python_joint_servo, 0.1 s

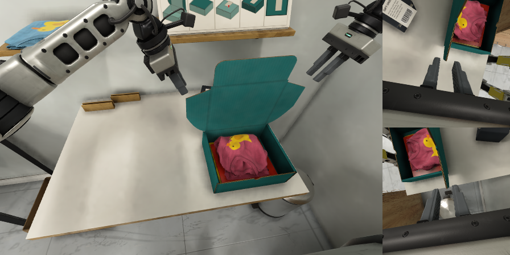R joints 79 59 -62 55 -81 104 -92, 495 -437 1075, 0 41 -91, 100 2 0, 23. L joints 77 13 -64 79 -96 89 -28, 492 -38 1074, 0 -40 -91, -100 -1 0, 24. Torso joints 478. Base. Head -8 50. Camera 116 -11 1347, 64 -9 -77, -14 -99 0
right.servo_j([1.385, 1.029, -1.079, 0.957, -1.413, 1.819, -1.612])
right.gripper.move(0.023)
left.servo_j([1.343, 0.230, -1.113, 1.383, -1.679, 1.548, -0.481])
left.gripper.move(0.024)
torso.move(0.478)
base.move(0.000, 0.000, 0.000)
head.move(-0.139, 0.874)

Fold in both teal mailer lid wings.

right.servo_j([1.371, 1.030, -1.079, 0.966, -1.410, 1.806, -1.609])
left.servo_j([1.335, 0.229, -1.118, 1.386, -1.685, 1.540, -0.479])
